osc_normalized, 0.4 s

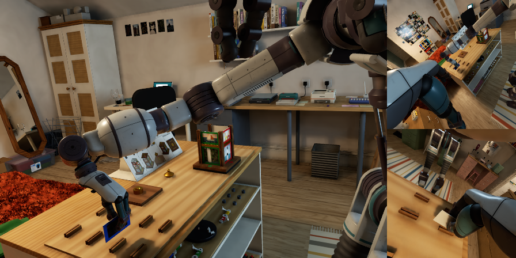R 690 11 85, 1 -1 -100, -91 41 -1, 0, tips 21 50 152, 34 67 154, 10 67 155. L 247 455 571, 0 0 -100, -71 70 0, 119, tips 22 14 152, 30 -130 154, 6 -130 154. Base. Camera 294 758 568, 17 -95 -25, -98 -16 -8

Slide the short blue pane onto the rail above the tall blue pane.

[-0.116, -0.367, 0.194, 0.008, -0.021, -0.461, 1.00, 0.000, 0.000, 0.000, 0.000, 0.000, 0.000, 0.000, 0.000, 0.000, 0.000, 0.000, 0.000, 0.000, 0.000, 0.000, -1.00, 0.000, 0.000, 0.000, 0.000, 0.000, 0.000, 0.000, 0.000, 0.000, 0.000, 0.000, 0.000]
